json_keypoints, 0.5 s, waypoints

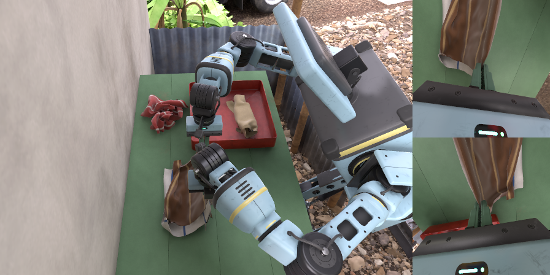R 546 -2 124, 1 11 -99, 100 0 1, 3. L 543 188 139, 0 -20 -98, -100 1 0, 3. Base. Camera 583 736 974, -4 -68 -73, -100 6 0
{"right": {"points": [544.7, -15.1, 242.9, 534.4, -2.3, 123.4, 557.8, -2.3, 123.7]}, "left": {"points": [543.2, 212.1, 256.3, 531.1, 187.6, 138.8, 554.5, 187.4, 138.8]}, "base": [0.0, 0.0, 0.000]}

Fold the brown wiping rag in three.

{"right": {"points": [548.0, -15.5, 254.8, 539.2, -2.2, 135.4, 559.6, -2.3, 135.7]}, "left": {"points": [546.1, 212.6, 268.8, 535.4, 187.4, 151.5, 555.8, 187.3, 151.5]}, "base": [-0.1, 0.0, 0.000]}
